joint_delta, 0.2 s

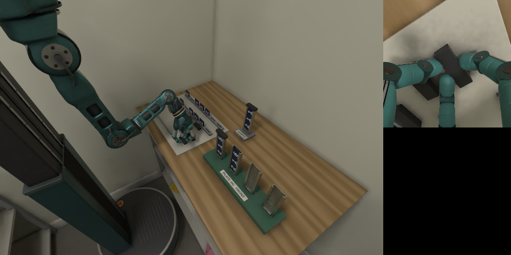R joints -12 1 108 -37 -93 -119, 411 4 873, -1 0 -100, -55 84 1, 17, tips 0 -15 149, 21 12 152, -10 6 149. Torso joints 753. Base. Camera 191 -587 1551, 29 66 -69, 89 -45 -5

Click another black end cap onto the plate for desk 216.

R500500495501506505485t500505498i483490492m508496495 B500500500
